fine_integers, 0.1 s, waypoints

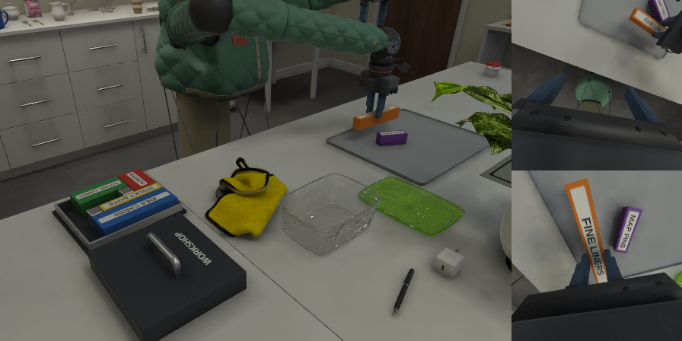R 778 -84 88, 1 0 -100, 97 -23 1, 26. L 634 99 306, 0 0 -100, 0 -100 0, 110. Base. Camera 1334 -1222 573, -59 64 -50, 73 68 0
77801,-8402,8753,24617,19444,78,2627,63408,9857,30597,-31407,0,38,11000,0,0,0

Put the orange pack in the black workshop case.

76962,-11908,12753,24542,19557,-30,17,63412,9864,30571,-31404,0,15,11000,-14,-36,0
